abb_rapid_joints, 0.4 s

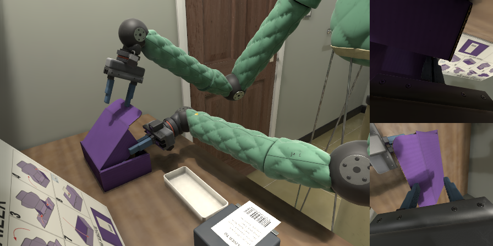R joints 18 26 -5 112 30 -100 92, 762 -352 220, 40 9 -91, 88 22 41, 55. L joints 35 -4 -76 76 -49 -89 94, 752 -251 97, 95 27 -16, -28 96 -5, 2. Torso joints 880. Base. Camera 804 374 451, -31 -85 -42, -93 36 -6
T_ROB_R: MoveAbsJ [17.8,25.7,-5.2,112.4,30.5,-100.4,92.4], vmax, fine, tool0;
T_ROB_R: g_MoveTo 55.3;
T_ROB_L: MoveAbsJ [34.8,-4.2,-76.4,75.6,-48.7,-89.0,93.9], vmax, fine, tool0;
T_ROB_L: g_MoveTo 2.2;
Set_torso [880.1];
Set_base [0.0,0.0,0.0];

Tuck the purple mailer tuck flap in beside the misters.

T_ROB_R: MoveAbsJ [14.8,25.4,-6.2,109.7,29.0,-95.0,91.2], vmax, fine, tool0;
T_ROB_R: g_MoveTo 56.3;
T_ROB_L: MoveAbsJ [34.9,-4.1,-76.2,75.7,-48.4,-88.8,93.8], vmax, fine, tool0;
T_ROB_L: g_MoveTo 0.0;
